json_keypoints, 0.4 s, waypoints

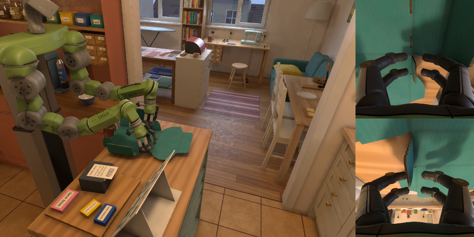R 601 -71 49, 49 -1 -87, 3 100 0, 26, tips 18 -21 131, 18 21 131, -18 20 131, -18 -20 130. L 533 157 58, -4 7 -100, 3 100 7, 26, tips 18 21 131, 18 -21 131, -18 -21 131, -18 21 131. Base. Camera 883 -1008 808, -13 85 -51, 98 17 3
{"right": {"points": [542.0, -69.4, 153.9, 600.1, -94.0, 49.3, 601.3, -48.3, 49.3], "thumb": [18.4, -21.0, 130.8], "index": [18.4, 20.7, 131.3], "middle": [-18.4, 19.9, 130.9], "ring": [-18.4, -19.8, 130.4]}, "left": {"points": [537.2, 148.6, 177.7, 533.4, 180.4, 59.7, 532.0, 134.2, 56.4], "thumb": [18.1, 21.0, 130.6], "index": [18.4, -21.3, 130.5], "middle": [-18.4, -20.7, 130.6], "ring": [-18.4, 21.2, 130.8]}, "base": [0.0, 0.0, 0.000]}

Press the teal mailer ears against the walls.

{"right": {"points": [543.7, -69.5, 153.7, 602.7, -94.6, 49.7, 604.3, -48.5, 49.7], "thumb": [18.1, -20.9, 131.0], "index": [18.4, 21.1, 130.2], "middle": [-18.4, 21.1, 131.0], "ring": [-18.4, -20.3, 130.5]}, "left": {"points": [538.9, 148.3, 174.7, 533.4, 180.1, 56.8, 531.9, 133.8, 53.5], "thumb": [18.2, 21.1, 130.6], "index": [18.4, -21.5, 130.1], "middle": [-18.4, -20.9, 130.2], "ring": [-18.4, 21.2, 130.1]}, "base": [0.0, 0.1, 0.000]}
